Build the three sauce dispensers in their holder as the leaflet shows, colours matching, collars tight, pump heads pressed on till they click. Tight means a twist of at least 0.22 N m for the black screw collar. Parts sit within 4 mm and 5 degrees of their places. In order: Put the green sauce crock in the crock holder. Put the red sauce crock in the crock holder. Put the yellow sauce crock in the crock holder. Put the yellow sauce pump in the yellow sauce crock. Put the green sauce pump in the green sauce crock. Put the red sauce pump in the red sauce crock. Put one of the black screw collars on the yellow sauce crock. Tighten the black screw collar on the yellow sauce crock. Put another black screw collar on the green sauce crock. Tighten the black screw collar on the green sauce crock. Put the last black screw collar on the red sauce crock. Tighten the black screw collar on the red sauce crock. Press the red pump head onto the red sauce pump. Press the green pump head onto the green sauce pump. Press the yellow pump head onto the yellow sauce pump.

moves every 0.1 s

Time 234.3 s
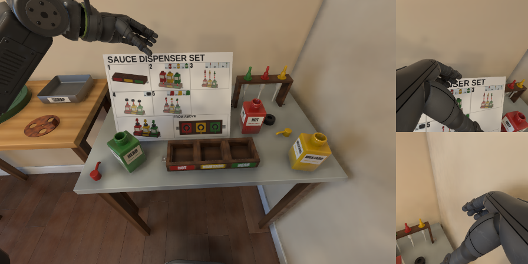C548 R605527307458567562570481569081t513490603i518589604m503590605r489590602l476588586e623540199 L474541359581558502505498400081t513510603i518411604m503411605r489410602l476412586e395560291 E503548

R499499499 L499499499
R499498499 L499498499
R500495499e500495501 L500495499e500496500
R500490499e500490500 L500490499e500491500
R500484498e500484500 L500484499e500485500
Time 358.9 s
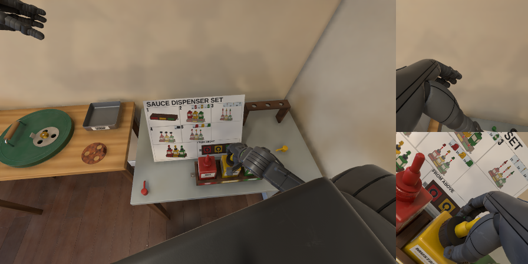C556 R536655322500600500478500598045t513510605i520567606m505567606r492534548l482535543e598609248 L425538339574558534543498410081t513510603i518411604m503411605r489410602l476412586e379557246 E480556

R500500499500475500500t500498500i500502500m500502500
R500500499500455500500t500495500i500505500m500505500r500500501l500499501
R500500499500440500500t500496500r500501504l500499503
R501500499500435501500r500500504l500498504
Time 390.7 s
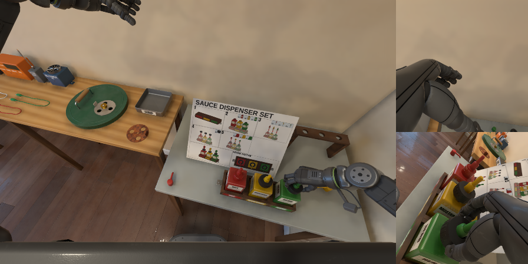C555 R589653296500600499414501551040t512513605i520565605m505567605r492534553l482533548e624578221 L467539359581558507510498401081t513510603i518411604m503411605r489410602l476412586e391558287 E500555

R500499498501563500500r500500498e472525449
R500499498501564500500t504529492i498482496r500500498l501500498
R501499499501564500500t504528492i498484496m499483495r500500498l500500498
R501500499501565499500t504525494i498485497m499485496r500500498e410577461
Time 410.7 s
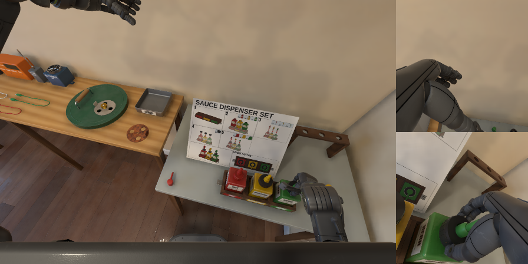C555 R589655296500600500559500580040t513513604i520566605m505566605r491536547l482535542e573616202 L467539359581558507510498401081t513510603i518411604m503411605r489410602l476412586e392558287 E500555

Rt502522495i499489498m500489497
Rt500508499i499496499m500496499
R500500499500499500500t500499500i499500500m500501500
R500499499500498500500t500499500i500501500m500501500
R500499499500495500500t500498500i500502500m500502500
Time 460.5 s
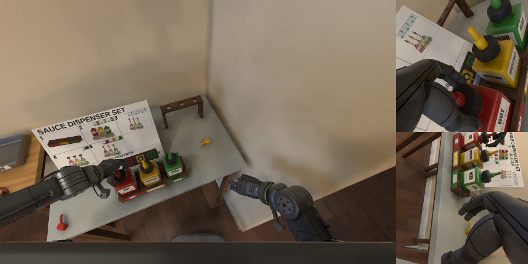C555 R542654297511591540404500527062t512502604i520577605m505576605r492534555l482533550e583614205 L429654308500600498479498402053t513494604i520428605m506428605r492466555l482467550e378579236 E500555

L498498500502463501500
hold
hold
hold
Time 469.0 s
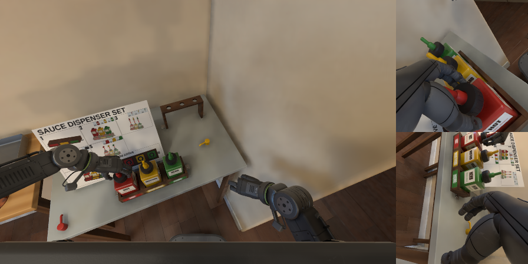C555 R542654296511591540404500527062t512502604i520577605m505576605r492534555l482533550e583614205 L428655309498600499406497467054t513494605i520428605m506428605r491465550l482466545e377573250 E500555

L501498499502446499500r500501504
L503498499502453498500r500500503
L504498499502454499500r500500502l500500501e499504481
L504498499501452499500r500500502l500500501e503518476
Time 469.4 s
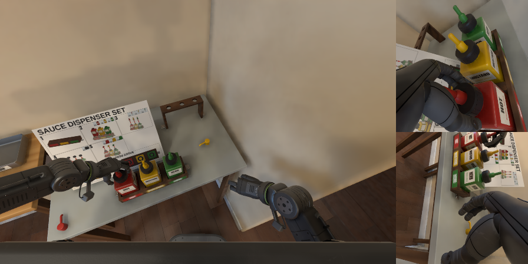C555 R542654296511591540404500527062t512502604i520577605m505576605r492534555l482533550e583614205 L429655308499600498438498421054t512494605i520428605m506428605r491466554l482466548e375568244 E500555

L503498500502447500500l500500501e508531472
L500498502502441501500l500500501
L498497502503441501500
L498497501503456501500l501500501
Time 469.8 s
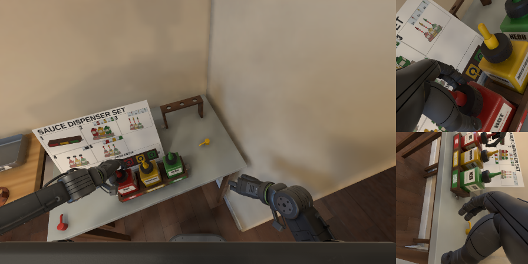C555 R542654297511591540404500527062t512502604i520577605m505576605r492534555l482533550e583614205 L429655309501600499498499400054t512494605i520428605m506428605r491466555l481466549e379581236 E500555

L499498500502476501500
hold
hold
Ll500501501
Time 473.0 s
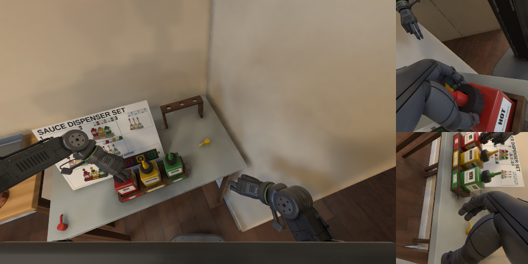C555 R542654296511591540404500527062t512502604i520577605m505576605r492534555l482533550e583614205 L428655309500600500404500529041t512488604i520434605m506434606r492464547l482465543e381579257 E500555

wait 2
Lt500485498i499507499m500508498
L501498499500499500500t500496500i500502500m500502500
L501498498500498500500t500501500i500499500m500499500
L501498498500493500500t500501500i500498500m500498500
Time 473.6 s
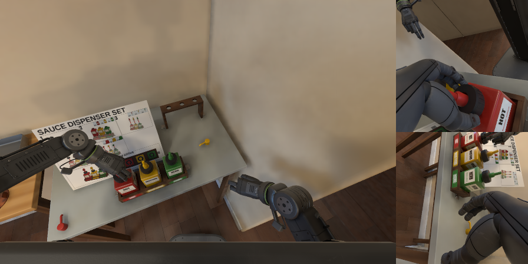C555 R542654296511591540404500527062t512502604i520577605m505576605r492534555l482533550e583614205 L428655309500600499404500528044t513490605i521433605m506433606r492464547l482465543e381579257 E500555

L501499499500476501500t500501500i500498500m500498500
L501499499501456501500t500502500i500498500m500498500
L500499498501441501500t500506500i500494500m500495500r500500501l500500501
L500499498501436500500t500504500m500496500r500503503l500500503
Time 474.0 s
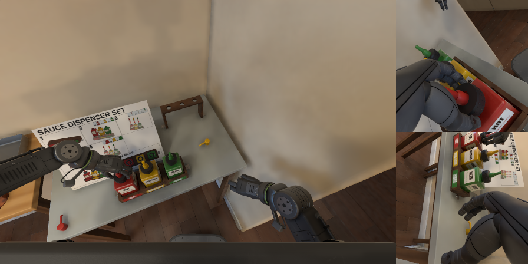C555 R542654296511591540404500527062t512502604i520577605m505576605r492534555l482533550e583614205 L428655309498600499402498479052t512493605i521429605m506429606r492464548l482465543e378574251 E500555

L500499498501441499500i499497500r500502505l500501503
L502498499501448499500r500501503l501502505
L503498498501454499500t500499500i500501500r500500502
L504498499501453499500i500501500r500500502l500500502e500508480
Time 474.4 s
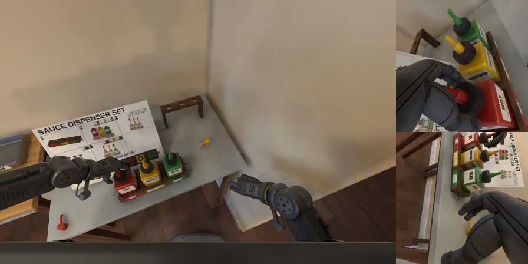C555 R542654297511591540404500527062t512502604i520577605m505576605r492534555l482533550e583614205 L428655308498600498431497427054t512494605i520427605m506428606r492466552l482467548e375568246 E500555

L504498499502451499500l500500501
L502498500502445500500r500500502l500500501
L499497502503439501500r500500502l500501502
L498498502503444501500l500500501
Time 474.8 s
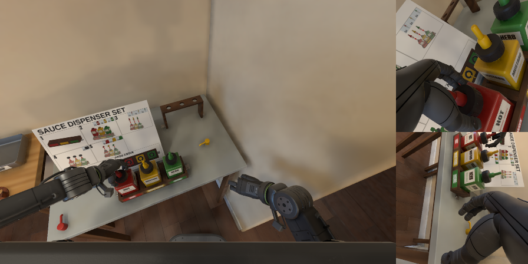C555 R542654297511591540404500527062t512502604i520577605m505576605r492534555l482533550e583614205 L429655309500600498487498401053t512494605i520428605m506428606r492466554l482467550e377577238 E500555

L498498501502462501500r500500502l500500501
L499499499
hold
hold
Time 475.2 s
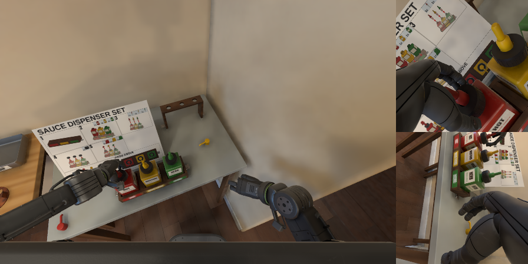C555 R542654297511591540404500527062t512502604i520577605m505576605r492534555l482533550e583614205 L428654309500600499511499401053t512494605i520428605m506428606r492466556l482467550e381585234 E500555

hold
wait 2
L501500500
L501501500
hold
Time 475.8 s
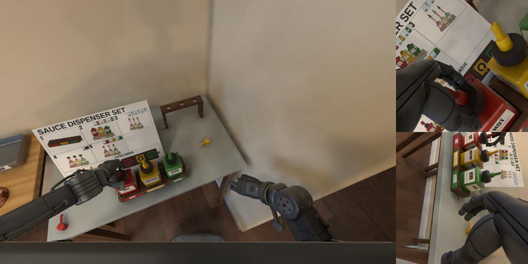C555 R542654297511591540404500527062t512502604i520577605m505576605r492534555l482533550e583614205 L429655309500600499511499401053t512494605i520428605m506428606r492466556l482467550e381586234 E500555

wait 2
Lt500499500i500502500m500502500
L500499500500501500500t500493500i500508500m500508500
Lt500499500i500501500m500502500
L500499499500505500500t501491500i500504500m500505499r500500499l501500499
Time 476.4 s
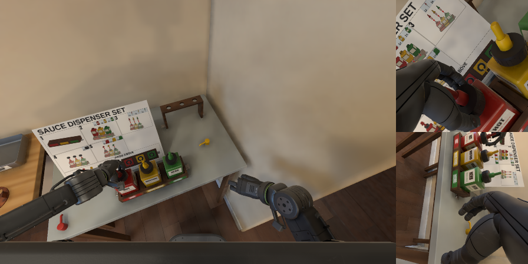C555 R542654297511591540404500527062t512502604i520577605m505576605r492534555l482533550e583614205 L428655309500600499510499401045t512490605i520432605m506432606r492466556l482467550e381586234 E500555

L501500499500523500500t501479496i499509499m499509497r500500497l501500498
L501501499500543500500t503467491i499517497m499516495
L501500499500554500500t502468491i499516497m500516496l500500498
L500500499500556499500t502468490i499518496m500518495r500500498l500500498
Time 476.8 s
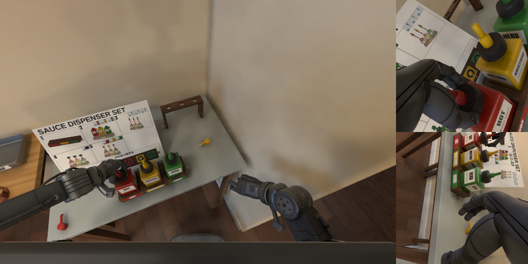C555 R542654297511591540404500527062t512502604i520577605m505576605r492534555l482533550e583614205 L429655309499600499472499404040t513486604i520434605m505433605r492466553l482467548e377576239 E500555

L499500499500552499500r500500498
L498499500500546499500t503470491i498517497r500500498l500500498
L499499501500542499500t504471492i498515498m500516496r500500498
L499500501500543499500t503474493i498514498m500515497r500500498l500499498
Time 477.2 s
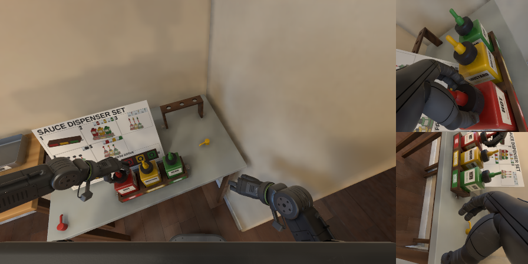C555 R542654296511591540404500527062t512502604i520577605m505576605r492534555l482533550e583614205 L428655308498600499425498433040t514486605i520434605m505434605r492467551l482467546e375568245 E500555

L500500500500551499500t500476494i499513498m500513497r500500498
L501500500500560498500t498478495r500499498l500499498
L501500500500566498500t498479495i499512498m500512497
L501500500499563498500t498480495i499511498m500511497l500499498e517525533
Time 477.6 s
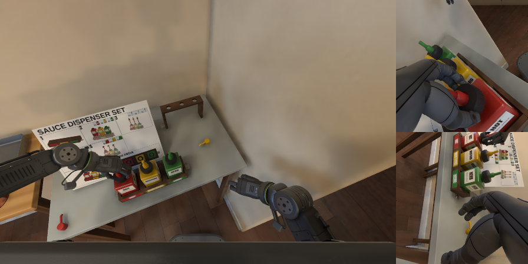C555 R542654297511591540404500527062t512502604i520577605m505576605r492534555l482533550e583614205 L428655309499600500400499490040t514487605i520434605m505434605r492466548l482466544e378575252 E500555

L501499500499545499500t498480496r499499499
Lt498479495
L501499499t499476494i498512498m500513497
Lt499474494i498513498r500499499
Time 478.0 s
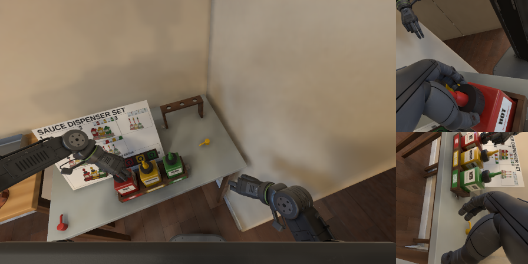C555 R542654296511591540404500527062t512502604i520577605m505576605r492534555l482533550e583614205 L428655309500600500404500529040t513487604i520434605m505434605r491465548l482465543e381579258 E500555

Lt499473493
Lt499481496i499509499m501510498r500499499
Lt499486498i500507499m501507499
Lt500495500i500502500m500503500
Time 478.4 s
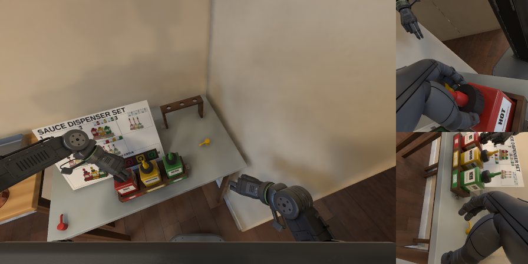C555 R542654297511591540404500527062t512502604i520577605m505576605r492534555l482533550e583614205 L428655309500600500404500529041t513487604i520434605m505434605r491464547l482465543e381579258 E500555

L501499499500499500500t500501500i499500500m499500500
L501500499500498500500t500501500i499499500m499499500r500501500
L501500499500493500500t500501500i500498500m500498500
L501500499500476500500t500501500i500497500m500498500
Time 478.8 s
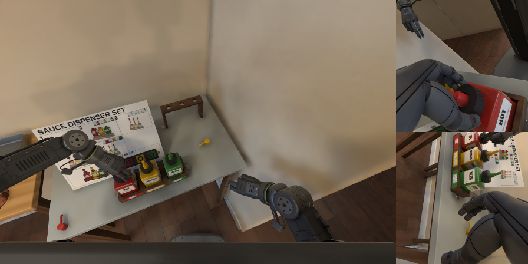C555 R542654297511591540404500527062t512502604i520577605m505576605r492534555l482533550e583614205 L429655309500600500404500527045t513490605i520432605m505432606r492465547l482465543e381579258 E500555

L500500499500456501500t500506500i500494500m500495500r500500501l500500501
L500499499501441501500i500496500m500496500r500499504l501502502
L499499498501436501500t500503500r500501504l500501503
L500498498502441500500r500501503l500502505
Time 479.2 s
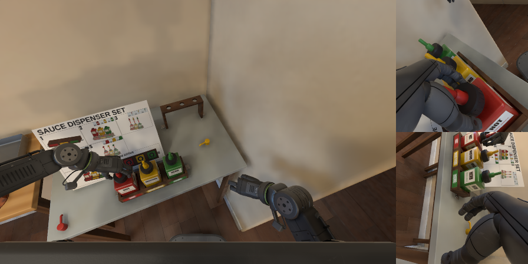C555 R542654296511591540404500527062t512502604i520577605m505576605r492534555l482533550e583614205 L428656309498600499405497470054t513495605i520428606m505428606r492465550l482466544e377572250 E500555

L502498498502449499500t500499500r500502503l500501504
L504497499502455498500r500501503l500500503
L505498499501455498500l501500501e500508481
L504498500501452499500r500500502l501500501e503519476
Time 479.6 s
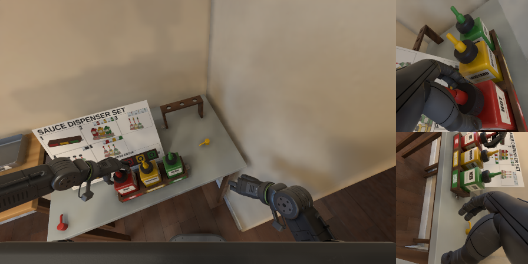C555 R542654297511591540404500527062t512502604i520577605m505576605r492534555l482533550e583614205 L428656308499600498436498424054t513494605i520428606m505428606r492467553l482467548e375569245 E500555

L502499500502446500500
L499498502503440501500l500500501
L498497501503443501500r500500501l500500501
L498497501502460501500
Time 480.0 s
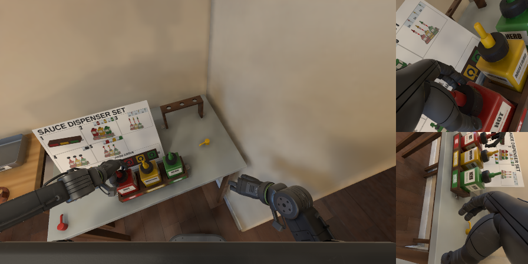C555 R542654297511591540404500527062t512502604i520577605m505576605r492534555l482533550e583614205 L429655309500600499493499400054t513494605i520428606m505428606r492467555l482467550e379581237 E500555

hold
hold
hold
hold
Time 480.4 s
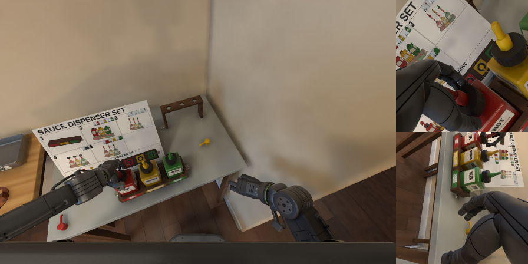C555 R542654297511591540404500527062t512502604i520577605m505576605r492534555l482533550e583614205 L428655309500600499511499401054t513494605i520428606m505428606r492467555l482467550e381585235 E500555

Lt500499500i500501500m500502500
L501500499500501500500t500493500i500507500m500507500
Lm500507500
L501500499500505500500t500492500i500504500m500504499
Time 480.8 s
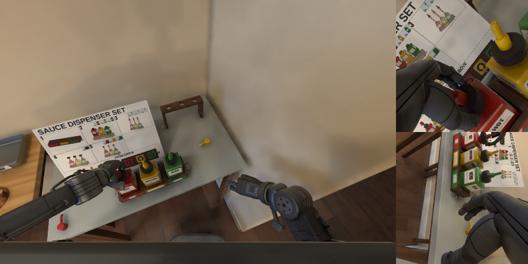C555 R542654297511591540404500527062t512502604i520577605m505576605r492534555l482533550e583614205 L429655309500600499510499401044t513489605i520433606m505433606r492467555l482467550e381585235 E500555

L501500499500523500500t501480497i499508499m500509498r500499498l500500498
L501500499500543500500t502469491i499514497m500515495r500500497
L500500499500554500500t502469490i499515497m500516495l501500498
L500500499500556499500t502468490i499518497m500519495r500500498l501500498
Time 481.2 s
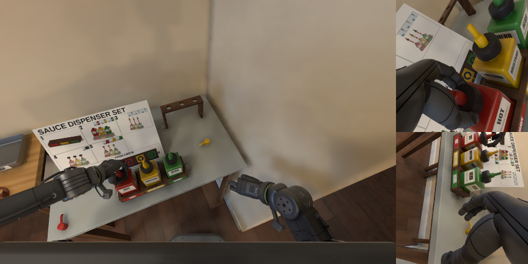C555 R542654297511591540404500527062t512502604i520577605m505576605r492534555l482533550e583614205 L429656309499600499465499406039t513486604i520434605m504434605r492467552l482467548e377576239 E500555

L499499499500552499500r500500498
L498499500500547499500t503470491i498516497m500518495r500500498l500500498
L498499501501543499500t503472492i498513497m500515496r500500498l500500498
L499500501500543500500t502477494i498511498m500512497r500500498
